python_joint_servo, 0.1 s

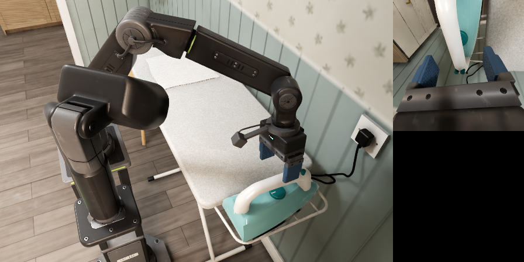R joints 33 33 79 -10 62 -30, 400 -347 1037, 0 -18 -98, -2 98 -18, 80. Camera 37 -702 1599, 28 66 -70, 92 -39 0
arm.servo_j([0.572, 0.571, 1.387, -0.169, 1.090, -0.517])
arm.gripper.move(0.080)

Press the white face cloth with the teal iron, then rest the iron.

arm.servo_j([0.562, 0.449, 1.486, -0.168, 1.116, -0.511])
